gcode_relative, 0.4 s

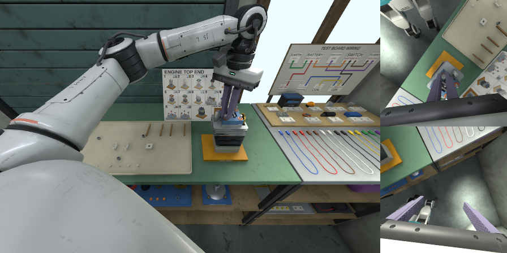R 405 -302 299, 0 0 -100, 0 -100 0, 128. L 522 146 230, 0 0 -100, 17 99 0, 12. Base. Head 34 42. Camera 139 47 505, 62 42 -67, 56 -83 0

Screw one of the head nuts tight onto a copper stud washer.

T2 G91 G1 X0.0 Y-0.4 Z-0.2 A0.0 B0.0 C-23.9 S0.3
